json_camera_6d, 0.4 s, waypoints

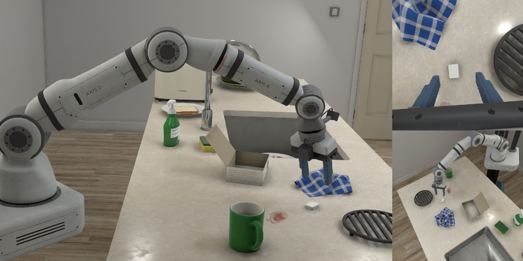R 320 121 1479, 19 86 48, 71 22 -67, 60. Camera 621, 4 -96 -28
{"arm": {"position": [0.320, 0.121, 1.479], "rotation": [0.682, -0.464, 0.565, 0.707, 0.221, -0.672], "gripper": 0.060}}

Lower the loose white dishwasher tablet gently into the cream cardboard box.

{"arm": {"position": [0.319, 0.130, 1.484], "rotation": [0.681, -0.465, 0.566, 0.708, 0.221, -0.671], "gripper": 0.060}}
